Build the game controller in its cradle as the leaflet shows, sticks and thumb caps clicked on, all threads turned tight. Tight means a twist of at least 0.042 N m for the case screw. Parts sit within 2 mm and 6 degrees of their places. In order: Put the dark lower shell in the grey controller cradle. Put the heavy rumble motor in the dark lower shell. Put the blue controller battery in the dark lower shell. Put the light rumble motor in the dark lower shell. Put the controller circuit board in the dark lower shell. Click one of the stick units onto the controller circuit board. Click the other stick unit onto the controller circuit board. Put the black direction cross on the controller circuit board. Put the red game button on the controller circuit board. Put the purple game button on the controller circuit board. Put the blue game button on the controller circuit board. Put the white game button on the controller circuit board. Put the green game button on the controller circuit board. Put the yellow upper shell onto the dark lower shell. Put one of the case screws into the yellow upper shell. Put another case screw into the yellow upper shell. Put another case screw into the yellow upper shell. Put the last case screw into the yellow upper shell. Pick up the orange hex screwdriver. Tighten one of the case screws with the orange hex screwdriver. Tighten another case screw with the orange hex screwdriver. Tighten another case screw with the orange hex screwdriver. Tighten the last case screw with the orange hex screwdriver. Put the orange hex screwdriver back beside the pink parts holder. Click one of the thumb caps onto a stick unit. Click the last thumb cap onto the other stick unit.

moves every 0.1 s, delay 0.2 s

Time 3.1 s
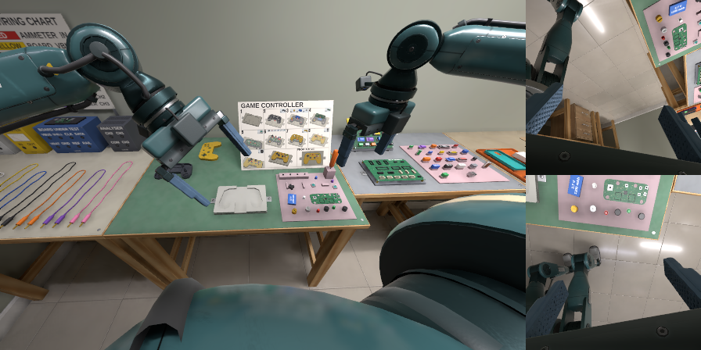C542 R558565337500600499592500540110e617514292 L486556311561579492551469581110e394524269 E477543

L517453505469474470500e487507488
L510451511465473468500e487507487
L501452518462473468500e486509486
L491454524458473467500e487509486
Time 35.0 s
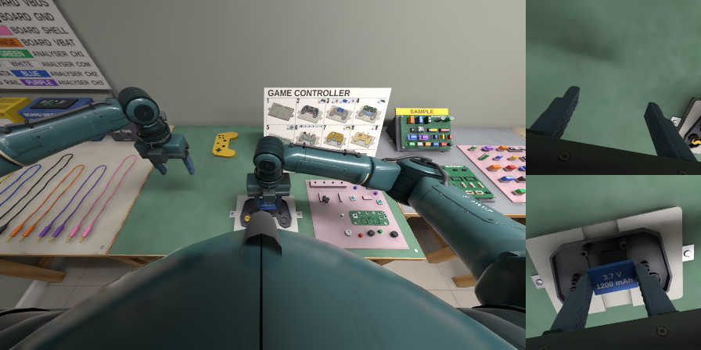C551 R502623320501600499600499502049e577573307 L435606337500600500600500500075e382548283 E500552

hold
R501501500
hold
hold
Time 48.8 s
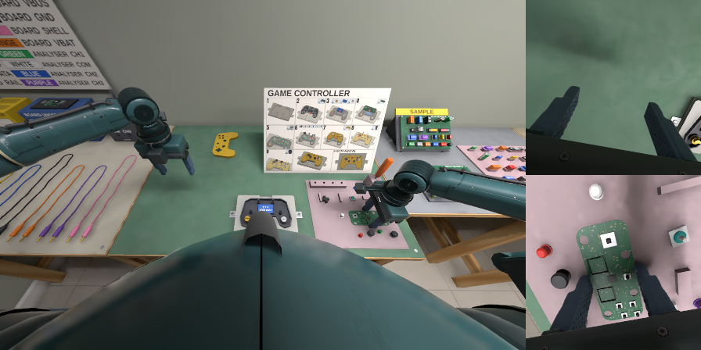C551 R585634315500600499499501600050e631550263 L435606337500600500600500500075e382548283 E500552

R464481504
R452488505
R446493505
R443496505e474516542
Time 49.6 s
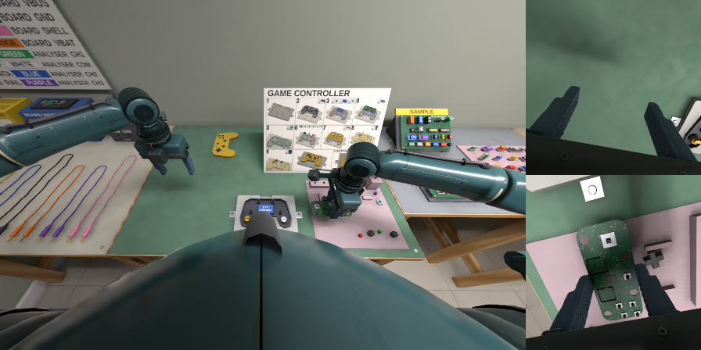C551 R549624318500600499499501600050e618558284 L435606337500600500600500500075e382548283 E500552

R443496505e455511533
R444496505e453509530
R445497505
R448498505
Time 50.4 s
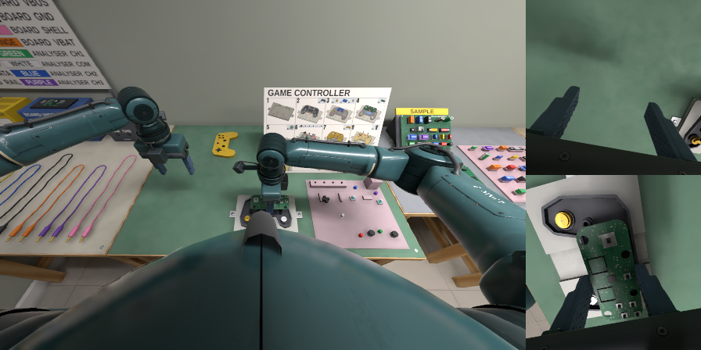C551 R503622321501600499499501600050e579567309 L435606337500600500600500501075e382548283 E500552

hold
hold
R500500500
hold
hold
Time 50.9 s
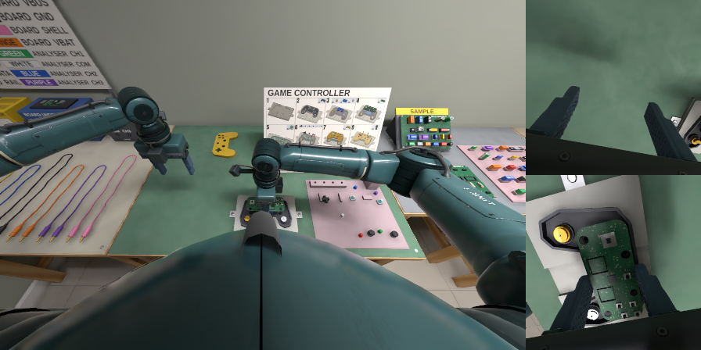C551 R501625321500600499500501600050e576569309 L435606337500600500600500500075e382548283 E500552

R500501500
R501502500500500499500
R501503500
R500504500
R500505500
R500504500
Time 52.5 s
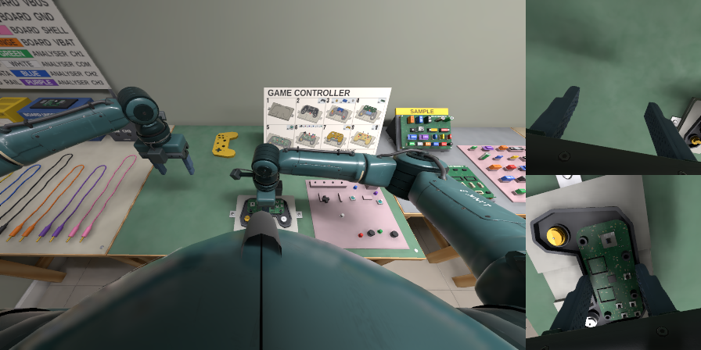C551 R502629321501600499500501600050e575570308 L435606337500600500600500500075e382548283 E500552

hold
hold
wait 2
R500490500
R503480501500500500497
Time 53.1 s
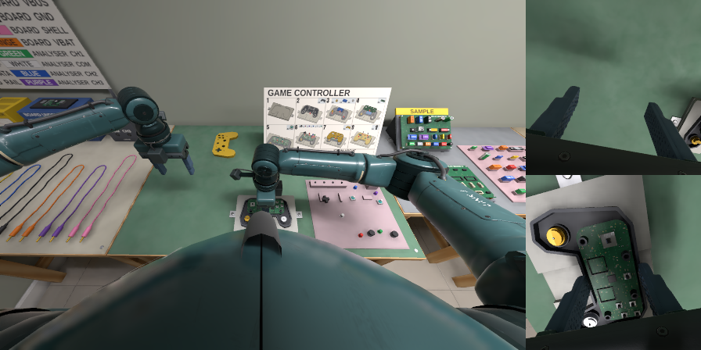C551 R502629321501600499500501600057e575570308 L435606337500600500600500500075e382548283 E500552

R518476503
R535479504500499500491
R549488506500497500500
R556496507500496500492e549486481
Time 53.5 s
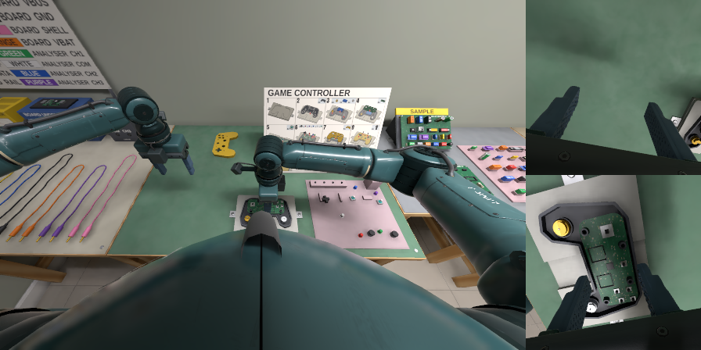C551 R505622322501600500500500600054e579567309 L435606337500600500600500500075e382548283 E500552

R559499508500496500500
R560500508500495500492
R560500507499495499500
R560500507499495499493
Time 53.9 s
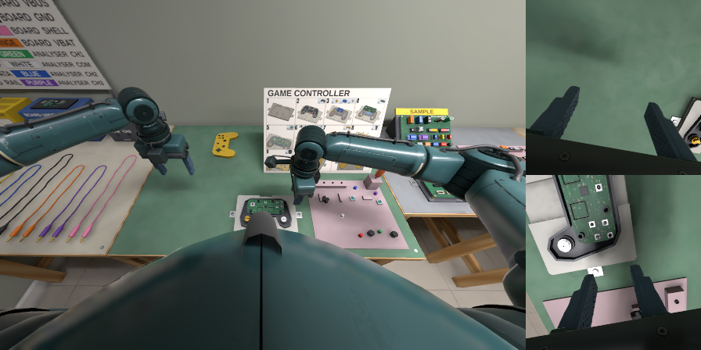C551 R528619325500600500495500600039e599562301 L435606337500600500600500500075e382548283 E500552

R560500508500495500500
R558500508500496500496
R556501507500497499500
R550503506500497499500
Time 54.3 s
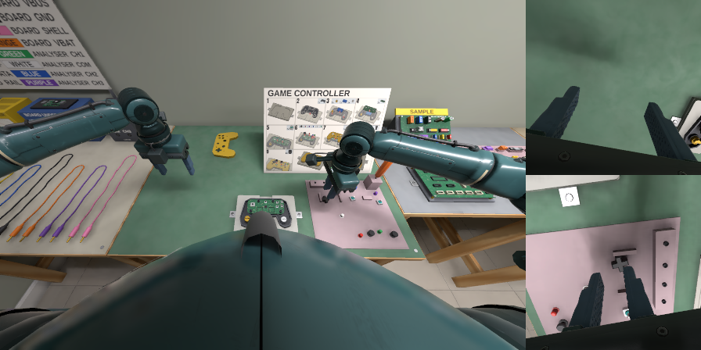C551 R554619329500600499487501599024e616556288 L435606337500600500600500500075e382548283 E500552

R532509505
R515514502
R504511500
R501504500
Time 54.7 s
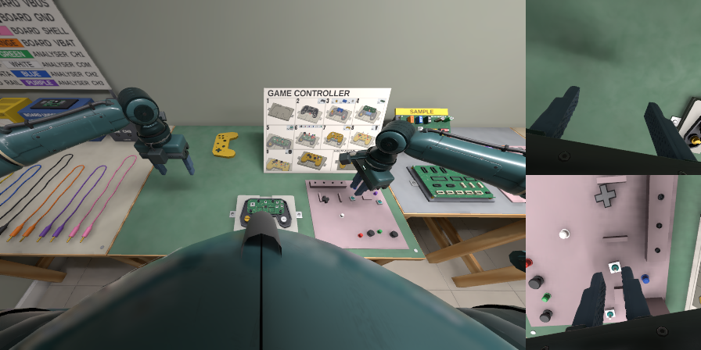C551 R575621332500600500483500599020e624553278 L435606337500600500600500501075e381548283 E500552

hold
hold
hold
R499506500500499500494
R499512500500498501500
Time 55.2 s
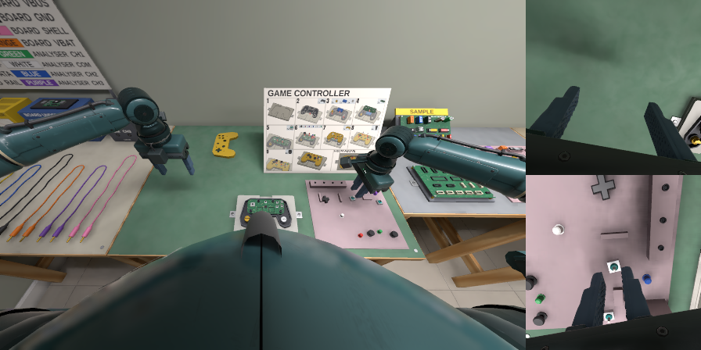C551 R576624332501600500483501599020e624554277 L435606337500600500600500501075e382548283 E500552

R500515500
R500515500e498502503
R500512500
R500508501
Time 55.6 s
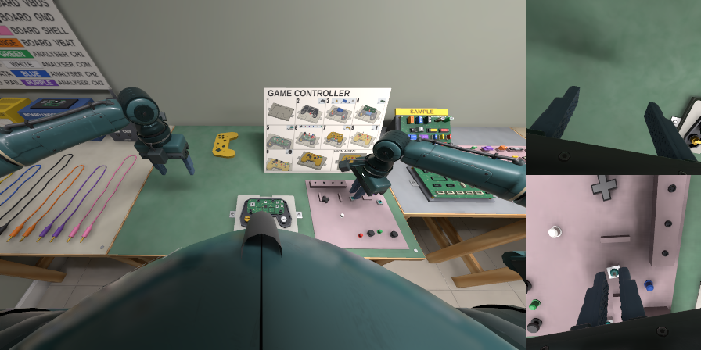C551 R576628332500600499481501598014e624555277 L435606337500600500600500500075e382548283 E500552

hold
R500501500
R500500500500500500486
hold
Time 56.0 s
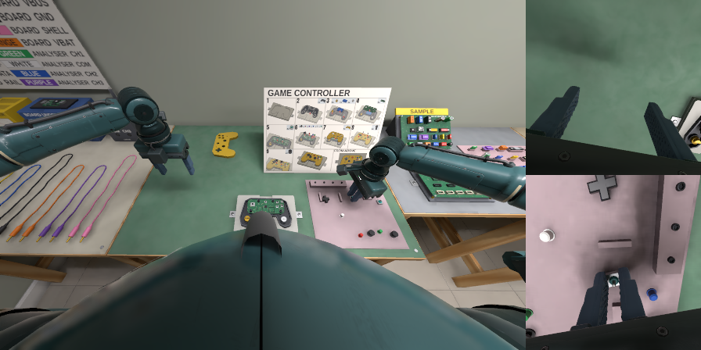C551 R576632332500600500481500598014e623555278 L435606337500600500600500500075e382548283 E500552

hold
hold
hold
hold
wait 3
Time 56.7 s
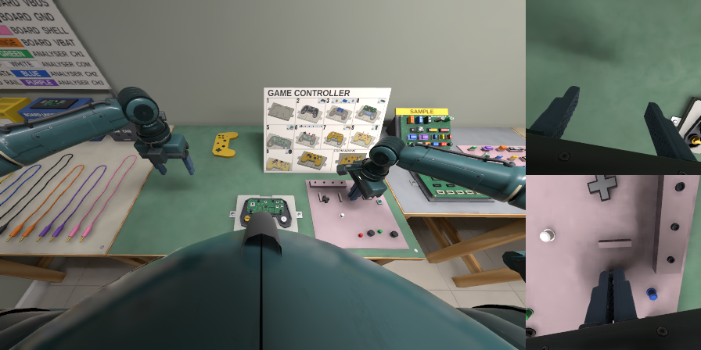C551 R576632332500600500481500598003e623555278 L435606337500600500600500500075e382548283 E500552

hold
R500492500
R496483499
R481479497
R465482495499501500500
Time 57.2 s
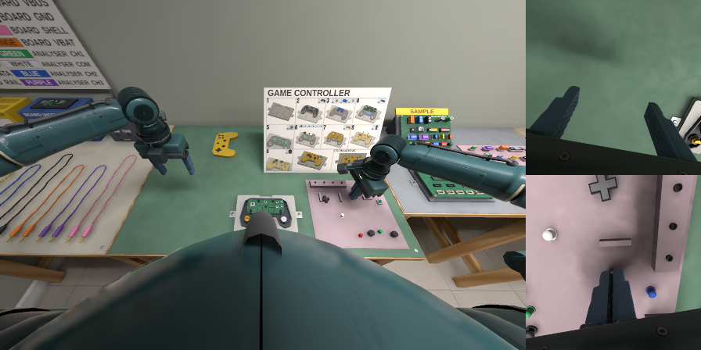C551 R576629332500600500481500598002e623555278 L435606337500600500600500501075e381548283 E500552

R454488493499503500500
R447494492500503500500
R445497491500504500500
R445497491500504500500e471510529
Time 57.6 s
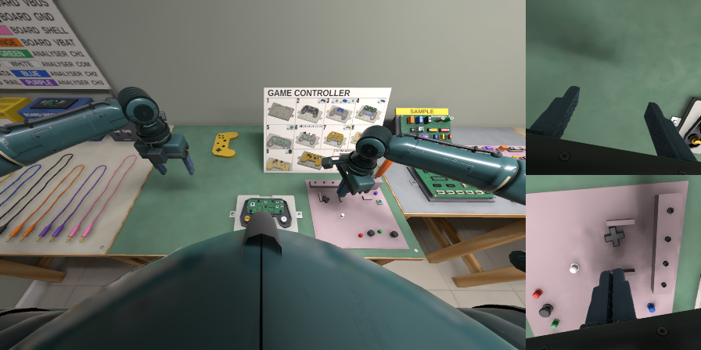C551 R560622329500600499484501599002e620555283 L435606337500600500600500501075e382548283 E500552

R445497491500504501500e468508529
R445497491500505501500
R445497492500505500500
R446497492500504500500
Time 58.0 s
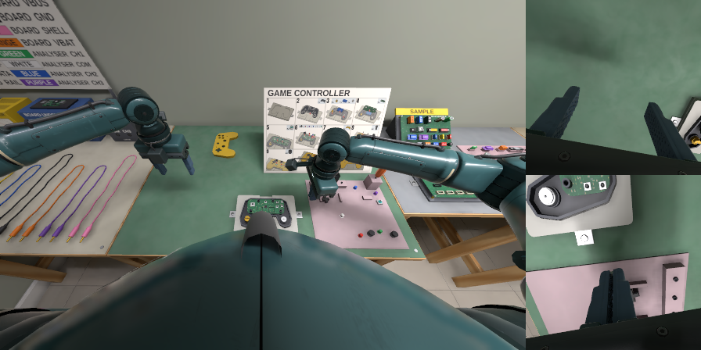C551 R535621325500600499490501599002e607560296 L435606337500600500600500500075e382548283 E500552

R446497491500504501500
R446497491500504501500
R449499492500503500500
R456503493
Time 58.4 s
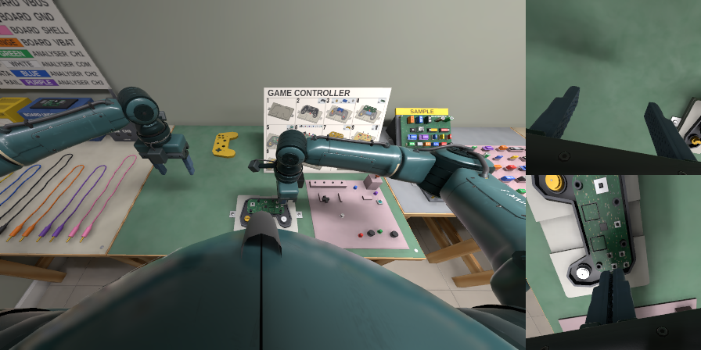C551 R511620321500600499497501600002e588565306 L435606337500600500600500500075e382548283 E500552

R473509495
R489513498
R498510500500501501500
hold
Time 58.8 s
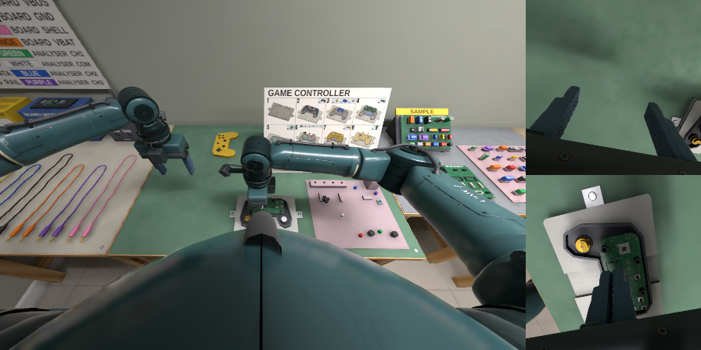C551 R496623318500600499499501600002e570569310 L435606337500600500600500500075e382548283 E500552

hold
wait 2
R500501500
R500503500501500499500
R500504500
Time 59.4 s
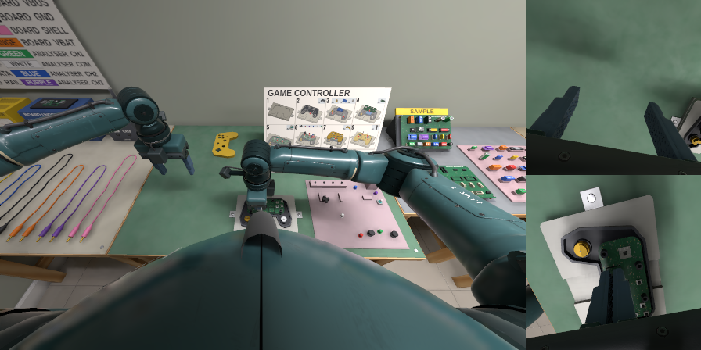C551 R496624318500600499499501600002e571569310 L435606337500600500600500500075e382548283 E500552

R500504500
R500504500
R500505500
R500505500
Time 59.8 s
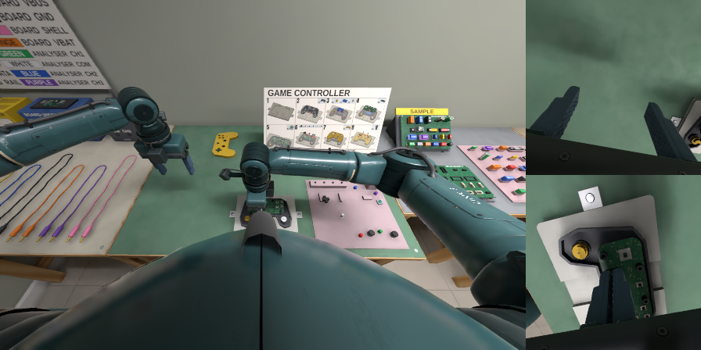C551 R496626318500600500500500600002e570570310 L435606337500600500600500501075e382548283 E500552

R500505500
R500507500
R500509500
R500510500
R500512500
R500514500
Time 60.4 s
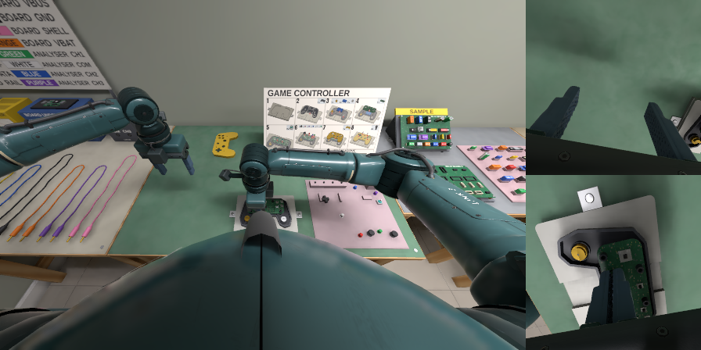C551 R495626319501600500499500600002e570570310 L435606337500600500600500501075e381548284 E500552

R501515500
hold
hold
R500514500
hold
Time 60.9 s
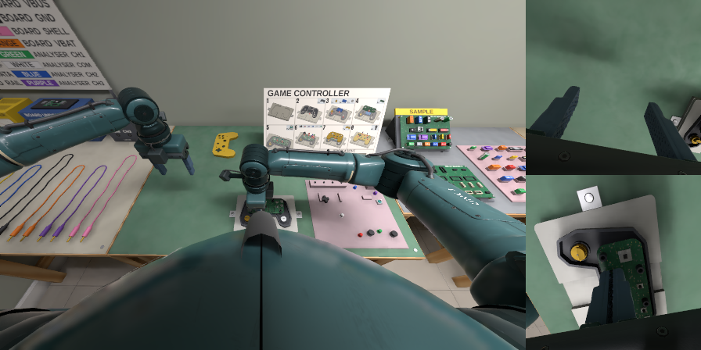C551 R495627319501600500499500600002e570571310 L435606337500600500600500500075e381548284 E500552

hold
R500511500
R500507500
R500504500
R500500500
R500498500e501496501
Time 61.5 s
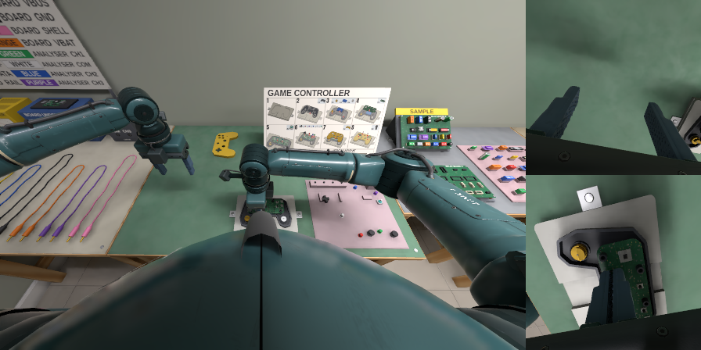C551 R496626318501600500499500600002e570570310 L435606337500600500600500500075e381548284 E500552

R500497500e501495502
hold
hold
hold
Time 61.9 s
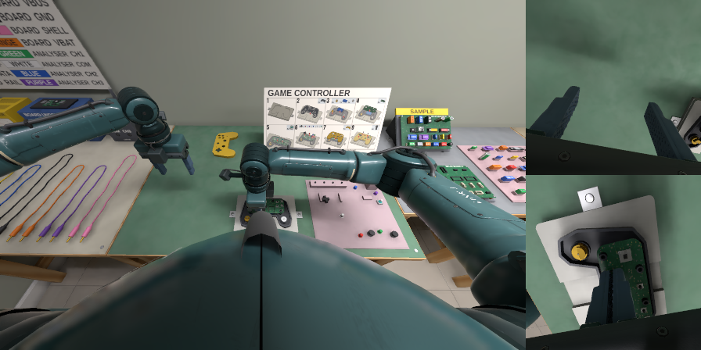C551 R496626318500600500499500600002e570569310 L435606337500600500600500500075e382548283 E500552

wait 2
R500501500
R501502500500499500500
hold
R500502500
hold
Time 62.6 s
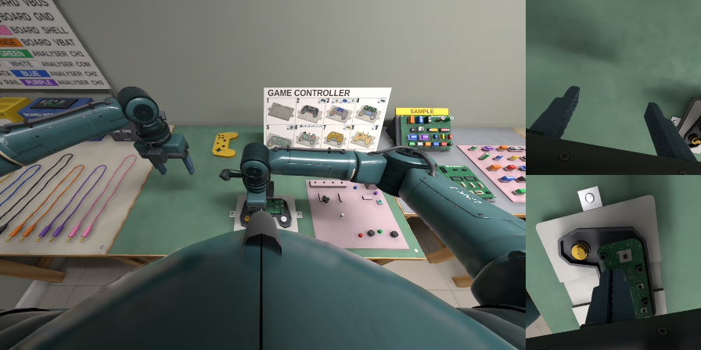C551 R496626318500600500499500600002e570569310 L435606337500600500600500501075e382548283 E500552

R500501500500500500510
R500500500
hold
hold
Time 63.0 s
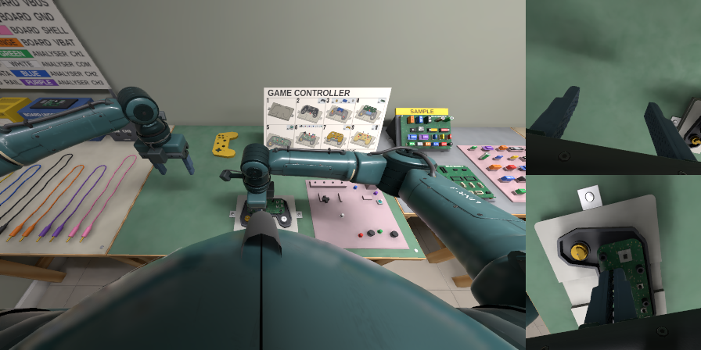C551 R496626318500600500499500600008e570569310 L435606337500600500600500501075e382548283 E500552

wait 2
R500491500
R503482500500501500500
R516479501500503500500
R531482503500507500500
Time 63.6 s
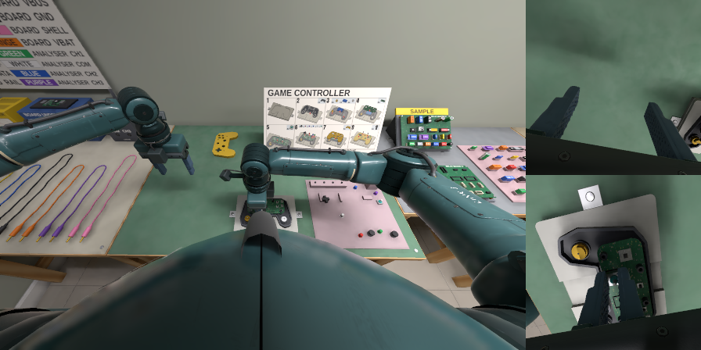C551 R496625318500600500499500600012e570569310 L435606337500600500600500500075e382548283 E500552

R545489505499512500500
R552497505499516500503
R554501505500521500500
R555502506500524500500
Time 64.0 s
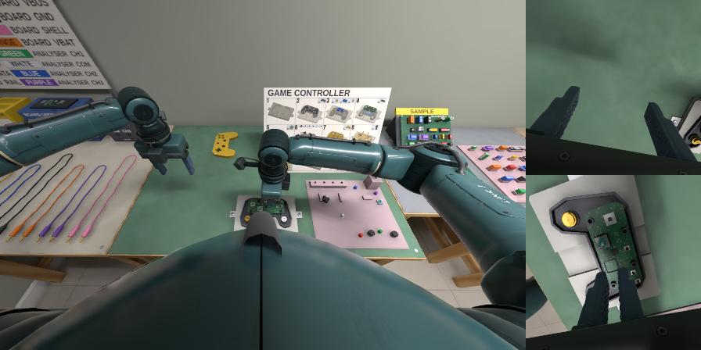C551 R508617320500600500509500600012e582566308 L435606337500600500600500500075e382548283 E500552

R555502506500526499500
R555501505500528499500e540489472
R555501505500529500500
R555501506500529500503
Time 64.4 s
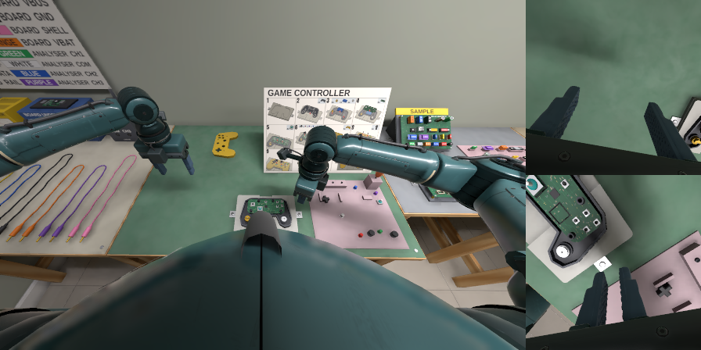C551 R532618323500600500543500590015e603564297 L435606337500600500600500500075e381548283 E500552

R554501506500529499500
R555501506500528499500
R555501505500527500500
R555501505500526500500
